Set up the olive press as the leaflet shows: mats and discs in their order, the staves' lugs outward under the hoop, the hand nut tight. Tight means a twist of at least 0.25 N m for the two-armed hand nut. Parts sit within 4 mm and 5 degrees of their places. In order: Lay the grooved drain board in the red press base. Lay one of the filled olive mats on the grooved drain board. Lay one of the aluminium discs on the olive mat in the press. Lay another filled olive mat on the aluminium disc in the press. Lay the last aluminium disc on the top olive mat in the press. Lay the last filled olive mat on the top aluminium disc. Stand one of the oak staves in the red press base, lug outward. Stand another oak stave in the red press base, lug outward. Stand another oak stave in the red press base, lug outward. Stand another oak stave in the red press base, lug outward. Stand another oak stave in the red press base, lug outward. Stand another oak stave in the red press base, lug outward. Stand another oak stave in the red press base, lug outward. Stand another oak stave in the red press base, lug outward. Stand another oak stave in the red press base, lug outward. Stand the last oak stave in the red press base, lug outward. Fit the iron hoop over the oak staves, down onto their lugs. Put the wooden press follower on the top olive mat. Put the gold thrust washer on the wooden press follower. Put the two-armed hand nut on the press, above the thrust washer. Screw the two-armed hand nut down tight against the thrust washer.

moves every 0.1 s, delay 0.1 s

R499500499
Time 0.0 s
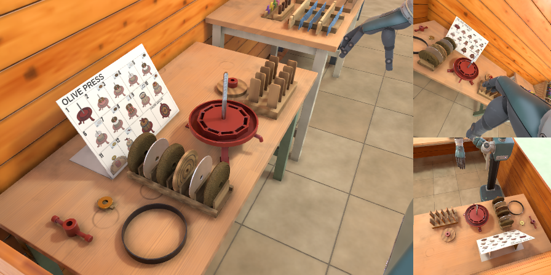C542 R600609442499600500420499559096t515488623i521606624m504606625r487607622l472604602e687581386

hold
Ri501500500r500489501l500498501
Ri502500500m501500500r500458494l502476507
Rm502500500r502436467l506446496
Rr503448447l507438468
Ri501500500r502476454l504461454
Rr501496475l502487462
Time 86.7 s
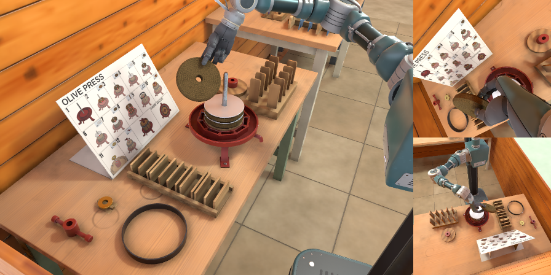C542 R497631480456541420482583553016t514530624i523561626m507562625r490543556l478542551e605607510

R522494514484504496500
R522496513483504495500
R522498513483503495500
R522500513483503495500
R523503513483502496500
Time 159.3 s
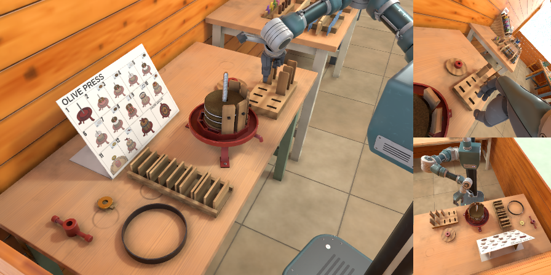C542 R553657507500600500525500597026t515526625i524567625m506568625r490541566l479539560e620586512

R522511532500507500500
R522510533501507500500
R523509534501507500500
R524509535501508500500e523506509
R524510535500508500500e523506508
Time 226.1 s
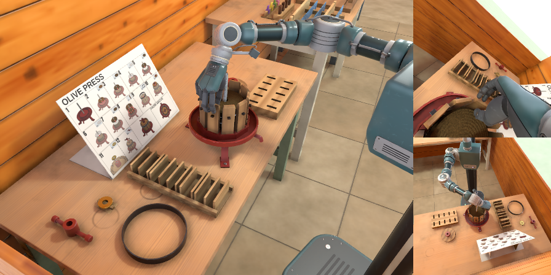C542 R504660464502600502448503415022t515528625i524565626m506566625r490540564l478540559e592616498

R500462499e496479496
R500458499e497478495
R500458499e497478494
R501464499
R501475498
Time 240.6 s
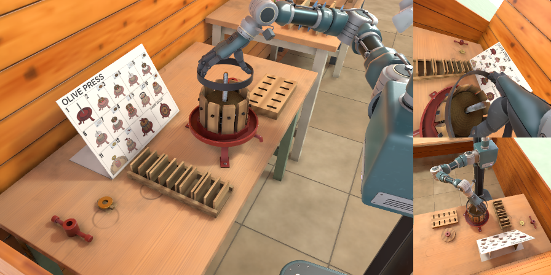C542 R514647480500600500403500477096t516474614i521630607m504630608r488630605l470624585e616614500

R501520499
R500512498
R500505498
Rr491517483
Rt509468466
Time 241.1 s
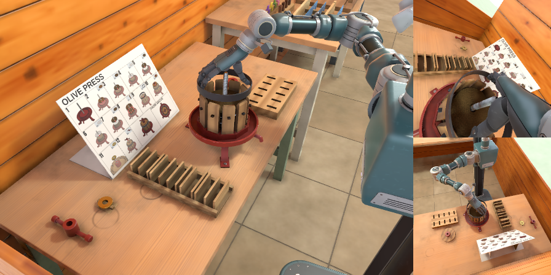C542 R514654480500600500403500477096t515475614i521630607m504631608r488631605l470624585e617615500

hold
R501499498
R501500498501500500500i505512490
R502502497503500500500r490517483
R502505496504499500500m499513492
R502507496504499500500
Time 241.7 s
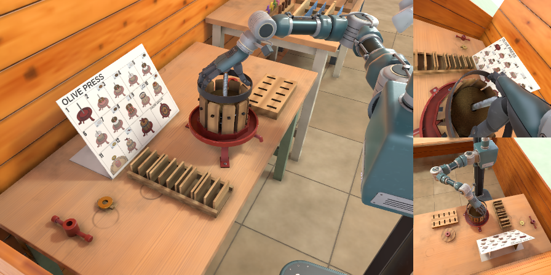C542 R514656479500600504403501476096t516475614i521630607m504631608r488631604l470624585e617615500

R501508497i506512490m499512492
R501508498501500500500
R500506499r491518484e500498501
R500503499
Ri505512490
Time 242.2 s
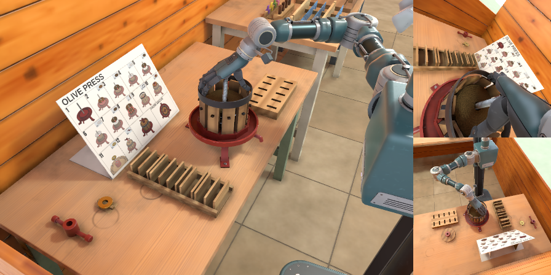C542 R514660479501600505403502476096t516475614i522630607m504631608r487631605l470624585e617615500

R501499498m499511492
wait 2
R500498498t504478481i502504497m499503498r496508494l500500501
R499498498t502485490i501500501m500499501r498502500l501498502
Rt500493495i500498501r500498502
R499497498t499504502i499494503m500497501r500498502
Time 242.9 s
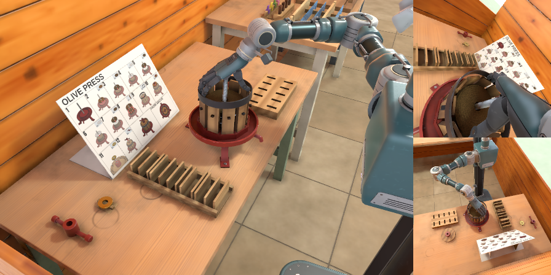C542 R514660479501600505403502476096t516472613i522627609m504628610r487628608l470622587e617615500

R499497498t499515508i499491505m500495502
R499498498t500517509i499491505m500494502
Rt500513506i500493504m500496502
R500500499t499484491i500506497m500502501
Rt499483492i500505498m500502501r500497502
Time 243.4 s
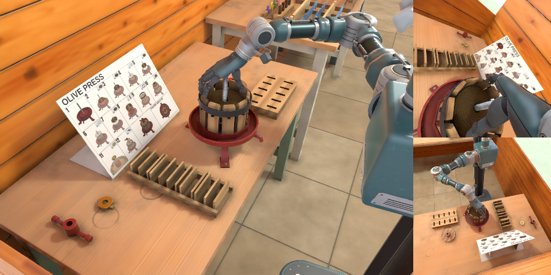C542 R513659479500600505403502476096t516485620i521619614m504624612r487627608l470622587e616615500

Ri500505498m500503499l501498503
Rt500503502i500498502m500499500
Rt501515507i500492504m500496501
Rt500499500i500501500m500501500
Rt500502501i500498501m500500501
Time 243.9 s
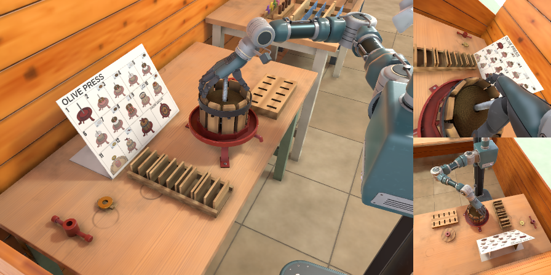C542 R513659479500600505403502476096t515479617i521621614m504624612r487624610l471620590e616615500

R501499499t500506503i500496502m500499501
R501494499t500511505i500493503m500496502
R501487499t500492496i500502500m500499502
R502477499t500487493
R502468499
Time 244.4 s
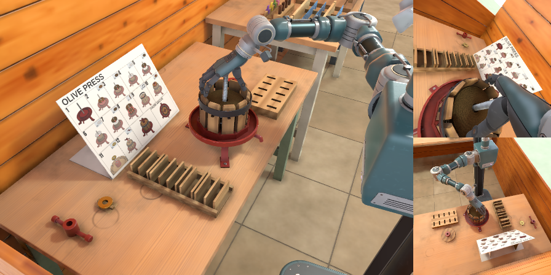C542 R513656479500600505403502476096t515479618i521620615m504623614r487624610l471620590e616614500

R502463499
R502464498
R502472499
R502481499
R501491499
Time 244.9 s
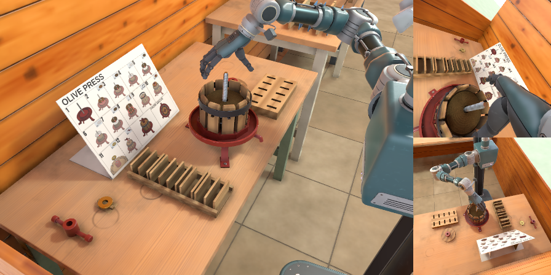C542 R514640479500600505403502476096t515470613i521623614m504624614r487624610l471620590e614611500

hold
hold
hold
R500499498
R500499497
hold
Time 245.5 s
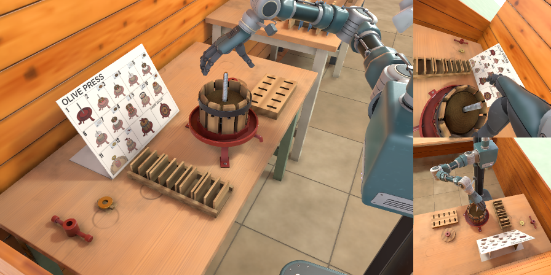C542 R514638479501600505403502476096t515470613i521623614m504624614r487624610l471620590e614611500

hold
hold
R501497498
R500495498
R500493498
R500492499
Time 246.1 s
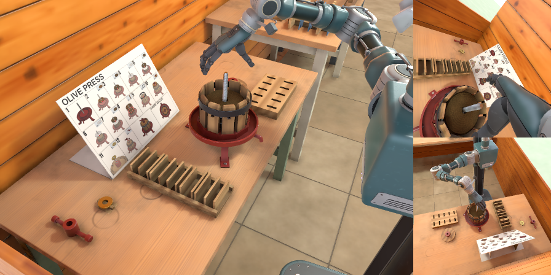C542 R514637479501600505403502476096t515470613i521623614m504624614r487624610l471620590e613611500

R501492499
R501493499
Re501495499
hold
hold
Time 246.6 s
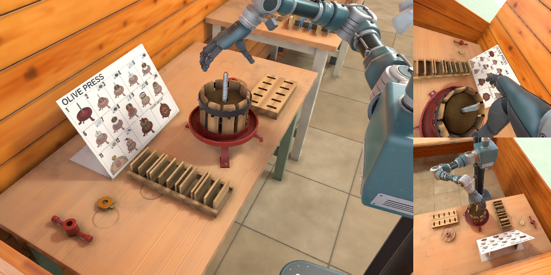C542 R514635479501600505403502476096t515470613i521623614m504624614r487624610l471620590e613609499

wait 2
Rt500502502i501498502m500499501r500498501
Rt500506505i502493506m501495504r500480506l500492507
Rt501512508i503490508m502489508r500436497l503461517
Rt499515508i502488507m502485509r502423471l506428500
Rt501512506i501488506m501487507r503440454l507429467
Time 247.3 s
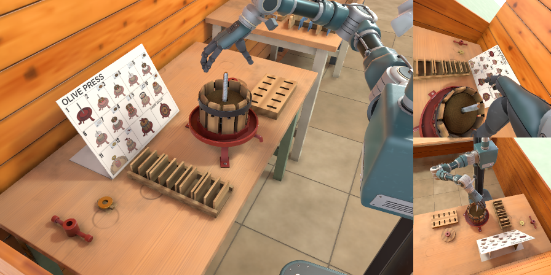C542 R514635479501600505403502476096t515481620i523613621m506614622r487564608l473580606e613609499

Rt500507503r503476463l506458457
Rr501495480
hold
Rt500503501i500495501m500497500r500500495l500501495
R500502503501502500500t500508501i500489501m500492500
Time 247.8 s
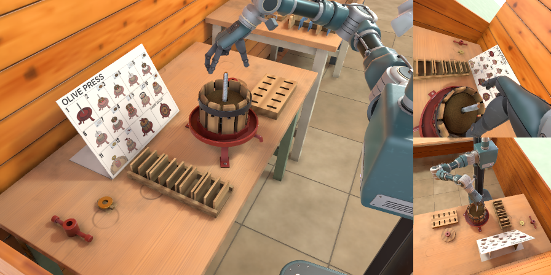C542 R514635479501600505403502476096t515488623i524605625m506606625r490540568l478538563e613609499

R500505510500503500500t500512501i500486501m500488500
R500511520500505500500t500511501i500489500m500488500
R500516529500507501500t500505500i500496500m501495500
R502521537499510501500t500505500i500498500m501495500
R505524542499511501500i500499500m500498500l501500499
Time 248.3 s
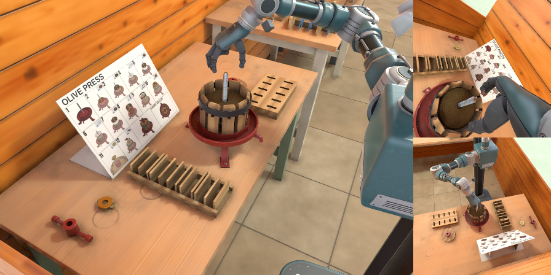C542 R514640489500600505401501485076t515501625i523590626m506593625r490540566l478539560e617612500

R507526543500511500500t500514500i500493500m500493499r500500498l501500498
R508527541500510500500t500502500i500499500m500499500r500499500l500500499
R507526537500510501500m500499500r500500501
R507524535500510501500r500500501l500500501
R506523533500509501500t500497500
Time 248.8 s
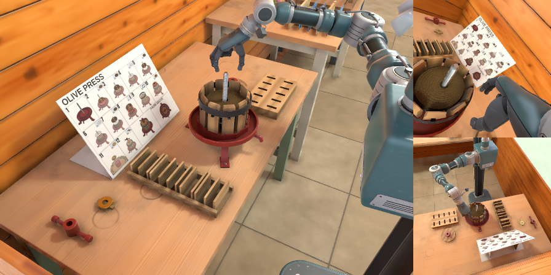C542 R518655513501600503400500506068t515506625i523588626m506589625r490540566l478539559e622615499

R506524532500509500500
R506524531500509500500e501501500
R506524531500509501500
R506523531500508501500
R507524531500508500500
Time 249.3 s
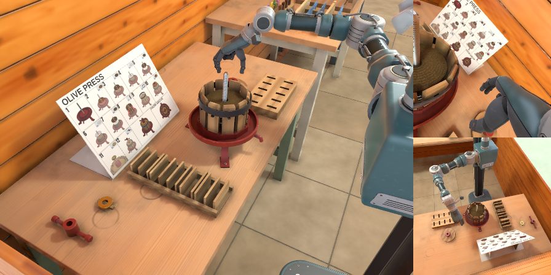C542 R521668530500600502402500521070t515504625i523589626m506589625r490540566l479539560e622617499

R506524531500509500500
R506524531500509500500
R506523531500509501500
R506523531500509501500
R507524531500508500500
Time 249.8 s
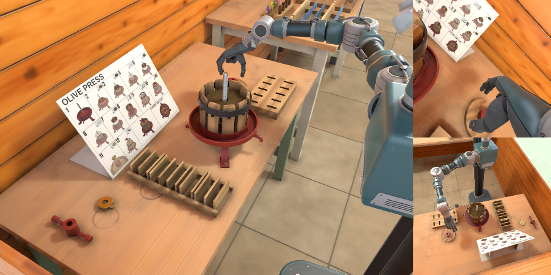C542 R524681547500600500407500536070t515504625i523589626m506589625r490540566l479539560e618620499

R506523531500508500500
R505520528500508500500
R505517523501507500500
R504512515501505500500e485505500
R503507509
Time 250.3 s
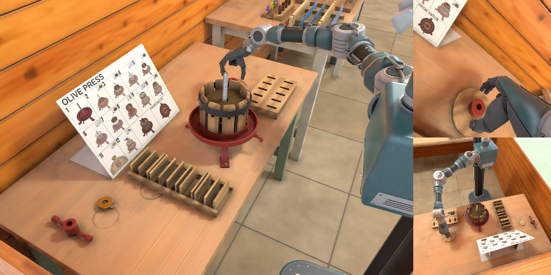C542 R527691560500600500412500547070t515504625i523589626m506589625r490540566l479539560e610624499

R501502504500501501500
R501500500
hold
hold
hold
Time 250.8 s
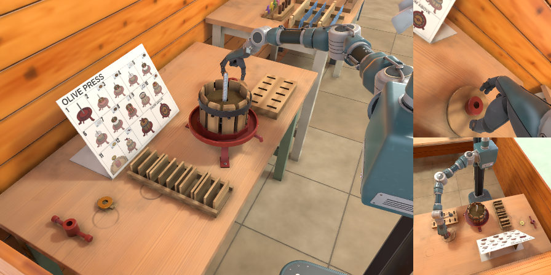C542 R527692562500600500413500549070t515504625i523589626m506589625r490540566l479539560e609624499

hold
hold
R501498498
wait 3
R500502498
R500506499
R500513499
R500517500
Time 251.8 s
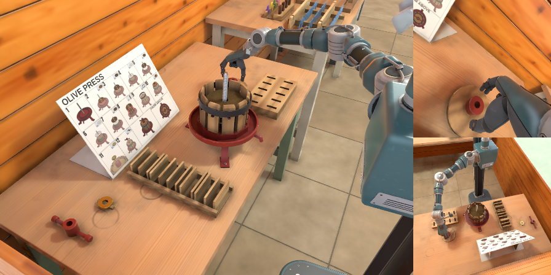C542 R527695563500600500413500549070t515504625i523589626m506589625r490540566l479539560e608626499

R500516499
R501511498
R501505497
hold
hold
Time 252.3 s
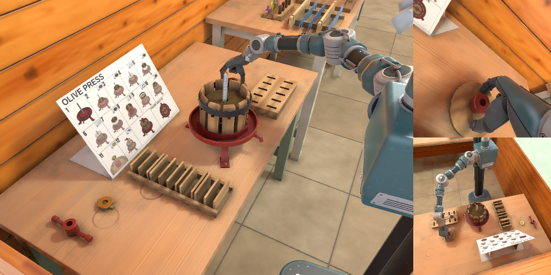C542 R527701563500600500413500549070t515504625i523589626m506589625r490540566l479539560e606628499

Rt500502500i500498500m500497500
Rt500508500i500492500m500492500
Rt500511500i500489500m500488500
Rt500511500i500489500m500488500
Rt500510500i500489500m500489500
Rt500509500i500495500m500501500
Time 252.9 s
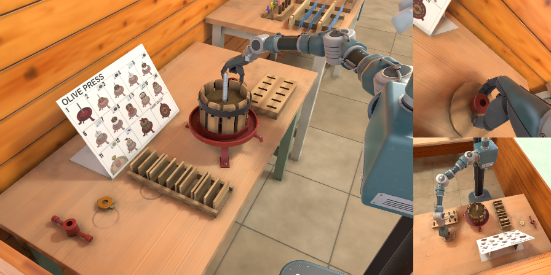C542 R526701563500600500413500549043t515517625i524575626m506576626r490540566l479539560e606628499

Rt500503500i500499500m500502500
Rt501512498i499493499m500493498r500500499l500500499
Rt502527493i499485497m499484496r500500497l500500497
Rt503538486i498478494m499478493l501500497
Rm499480493r500500497
R501498499i497478494m500479493r500500497l501501498
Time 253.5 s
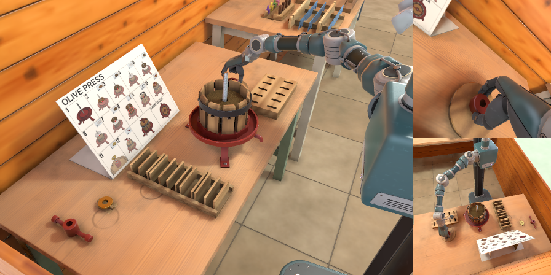C542 R527701563500600500413500548039t515520624i524573625m506575625r490540563l479539557e606628499

Rt503535488i498480495m500480494l501501498
Rt503532490i498482496m500482495r500500497l500500498
Rt502528492i498484496m500485495r500500497l500500498
Rt501522495i498488497m500488497l500500498
R501495497t501518496i498489498m500489497r500501497l500501498
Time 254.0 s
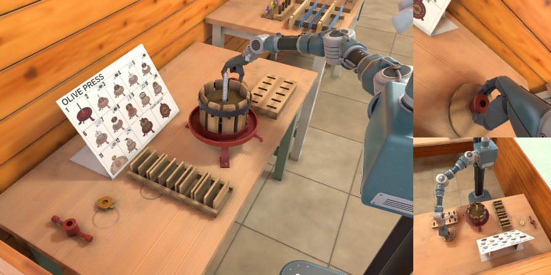C542 R527701563500600500413500549040t515519624i524573625m506575625r490540559l479540554e606628499

R501489496t501516497i498490498m500490498l500501498
R500480492t501515497i498491498m500491498
R499471486t501517497r500501499l500501499
R498464478t502522495i499489498m500489497l500501499
R497459473t502525494i499488497m500488496r499501499
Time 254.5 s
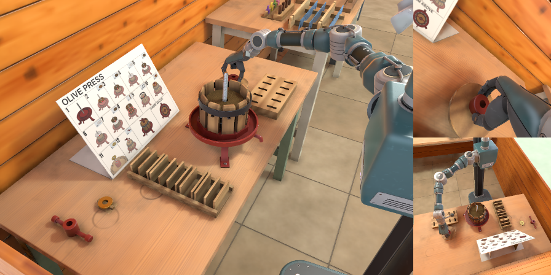C542 R526691558500600500413500549041t515518624i524573625m506574626r490541557l478542551e613623499

R497458470t502526494i499487497m500487496r499501499
R496459469r499502499
R496461468
R496461468
R496461468500500500500t502524494m499488496
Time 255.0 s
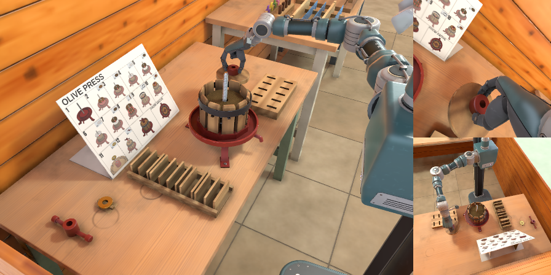C542 R524671542500600500413500549040t515518624i525572625m507574626r490543556l478542551e622617499

R496461468
R496461468
R497461468
R497461468
R496460467
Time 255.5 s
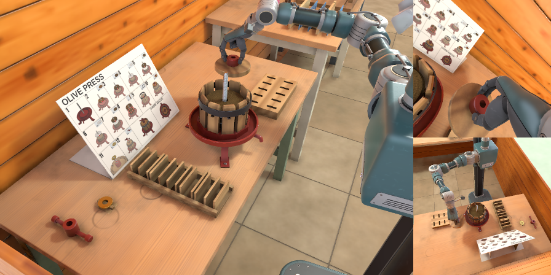C542 R522650525500600500413500549040t515518624i525572625m506574626r490543556l478542551e624615499

R496460466
R496460465
R497462465e491487500
R496465464e490486500
R495470462
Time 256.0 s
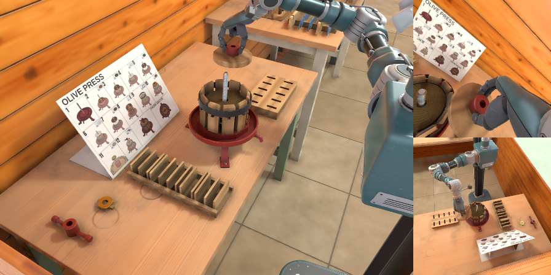C542 R519631507500600500413500549040t515518624i525572625m506574626r490543556l478542551e620609499

R494476460
R493481459
R492488458
R492494460
R493498464
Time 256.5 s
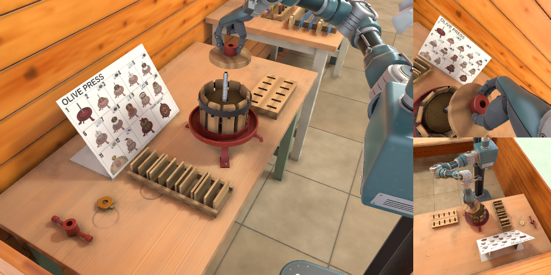C542 R515625488500600500413500548040t515518624i525572625m506574626r490543556l478542551e611606499

R495500473
R497500482e493496499
R499499491e497496499
hold
hold
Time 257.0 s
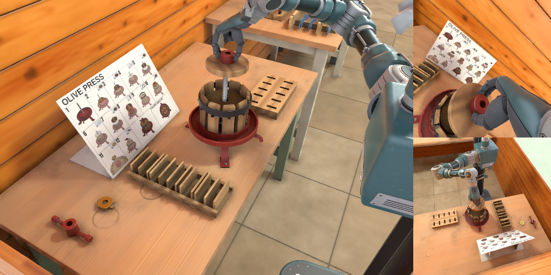C542 R513626481500600500413500549040t516518624i525572625m506574626r490543556l478542551e607605499

hold
hold
R500501499501501500500
R500504498
R499508498502500500500
R499510498502500500500
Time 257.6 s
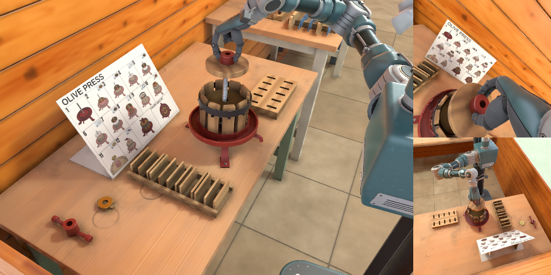C542 R513627481500600501413500549040t516518624i525572625m506574626r490543556l478542551e607605499

R500512498502500499500
R501512499
R501514499
R501519499
R501526498
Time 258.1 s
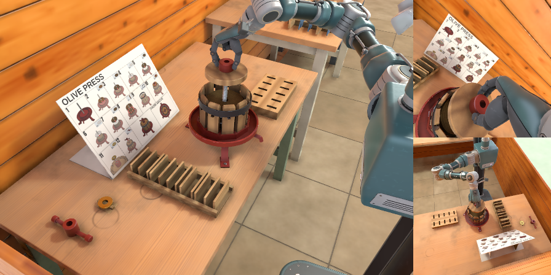C542 R513635481501600503413500549040t516518624i525572625m506574626r490543556l478542551e608608499

R501530498
R501532498
R501531498
R501527498
R501521499e504503500
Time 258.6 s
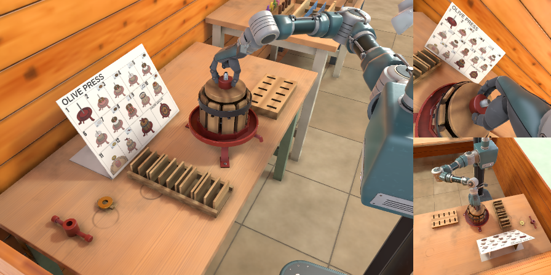C542 R513652481501600503413500549040t516518624i525572625m506574626r490543556l478542551e610613500

R501513499
R501506498
hold
hold
hold
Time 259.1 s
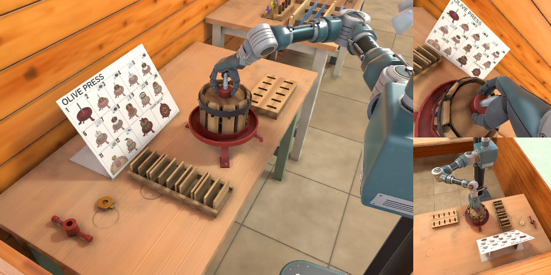C542 R513658481501600503413500549040t516518624i524572625m506574626r490543556l478542551e610613500

R500499499t501512498i498494499m500494498
Rt500499500i500499500m500499500
Ri500501500m500501500
Rt500499500i500502500m500502500
R501499498t500499500i500502500m500502500
Rt500498500i500503500m500503500
Rt500493500i500509500m500507500r500498504l501498502
Rt500495500i500508500r500499503l500499503
Rr500498507l501498506
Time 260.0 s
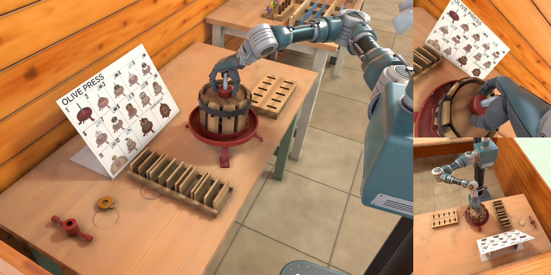C542 R513657481501600503413500549056t515511625i524581626m506582626r490542558l478541553e610613500

Ri499501500m500501500l500500504
R501497499i499500500r500500504
R501493499r500500502l500500502
R501485499t500501500r500500502
R500477499
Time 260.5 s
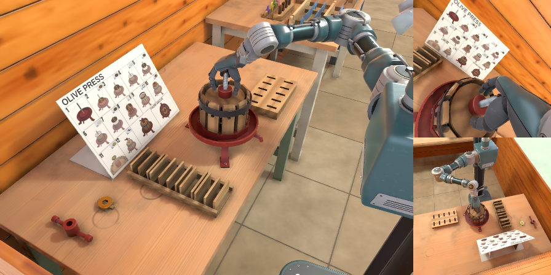C542 R513655481501600503413500549057t515510624i524583626m506583626r490541564l478540558e610613500

R500469499r500500502l500500501
R500462498
R500461498r500499501
R500466498l501499501
R501475499
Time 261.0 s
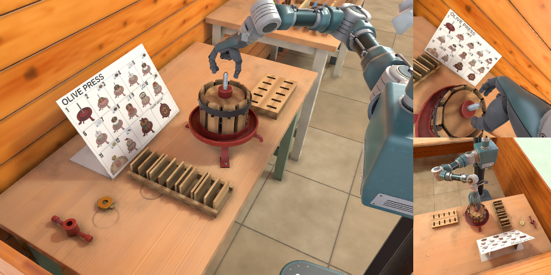C542 R512637481501600503413500549057t515511624i524583626m506583626r490540566l478540559e608608499

R501484499
R501491499
hold
hold
R500499498
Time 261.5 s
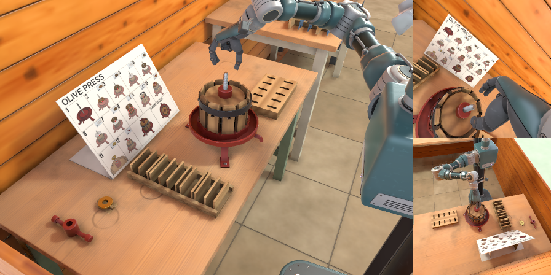C542 R513633481501600503413500549057t515511624i524583626m506583626r490540566l479539559e607607499

hold
B500501503
B502504513
B504508527
B507513541
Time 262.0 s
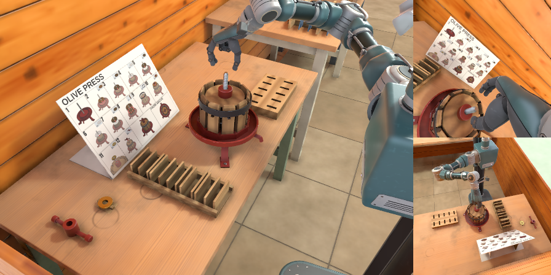C542 R506632474501600503411499545057t515511624i524583626m506583626r490540566l479539559e601607498

B508517553
B509521563
B510523571
B511524575
B511525577
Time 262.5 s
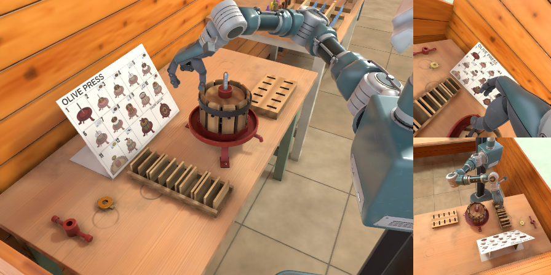C542 R475633436500600503402500522057t515511624i524583626m506583626r490540566l479539559e564607483

B510525576
B510523572
B509521566
B508518557
B506515546
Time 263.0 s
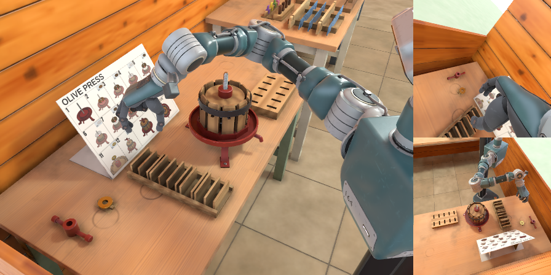C542 R456632396500600503400500499057t515511624i524583626m506583626r490540566l479539559e529607459

B505510532
B503505518
hold
hold
hold
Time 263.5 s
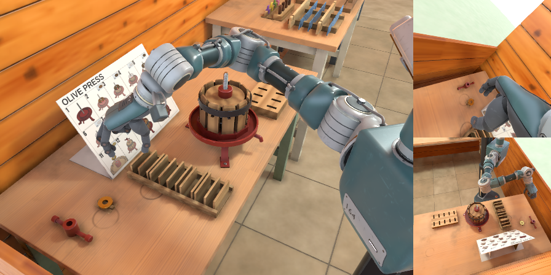C542 R453632384499600503400500493057t515511624i524583626m506583626r490540566l479539559e522607451

hold
hold
R499503500500499500500t500502500i500499500m500499500
R497508502500497500500t500507500i500497500m500496499r500501498l500500499
R494516505500495500500t500503500i500499500m500498500r500501500l501500500
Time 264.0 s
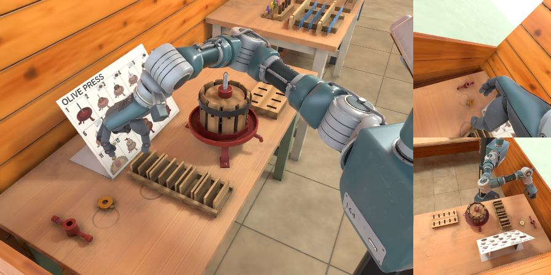C542 R452634384499600503400500491054t516513624i523582626m506582625r490540566l479539559e522608452

R491522506500493500500t499499500l500500501
R487529508500491500500r500500501l500500501
R485533509499490500500
R484535509499489500500
R485534509499489500500
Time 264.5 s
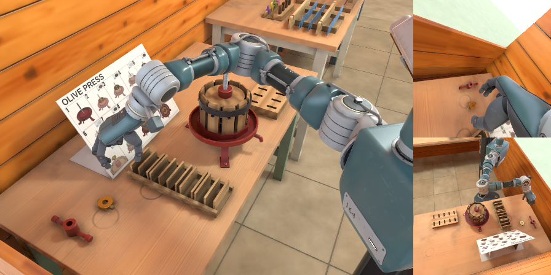C542 R445649389500600502403500475054t515512625i524581626m506581626r490540566l478539560e525613454

R485535509500489500500
R484535509500489500500
R484535509499489500500
R484534509499489500500e497506498
R485534509500489500500
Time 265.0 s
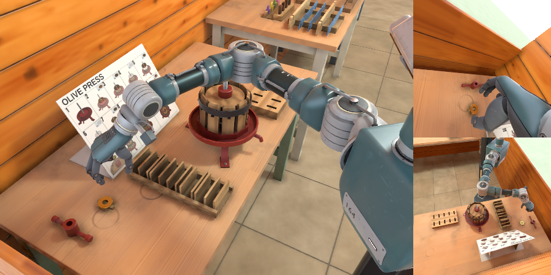C542 R436668394500600501410501456054t515512624i524581626m506581626r490540566l478539560e524618453

R484534509500489501500
R484535509499489500500
R484535510499489500500
R485534509499489501500
R485534509500489501500
